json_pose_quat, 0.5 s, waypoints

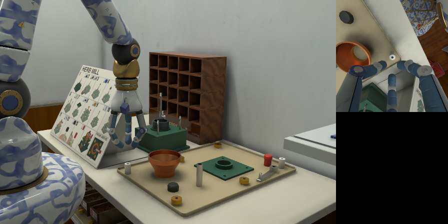R 380 64 919, 0 -1 -100, -46 89 -1, 25, tips 0 -21 147, 18 10 147, -18 10 147. Base. Camera -52 -717 1219, 57 79 -23, 81 -59 1
{"arm": {"position": [0.380, 0.064, 0.919], "rotation": [0.001, -0.237, 0.972, -0.003], "gripper": 0.025, "thumb": [0.000, -0.021, 0.147], "index": [0.018, 0.010, 0.147], "middle": [-0.018, 0.010, 0.147]}, "base": [0.000, 0.000, 0.000]}

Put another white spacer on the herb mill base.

{"arm": {"position": [0.379, 0.064, 0.854], "rotation": [0.000, -0.237, 0.971, -0.003]}}
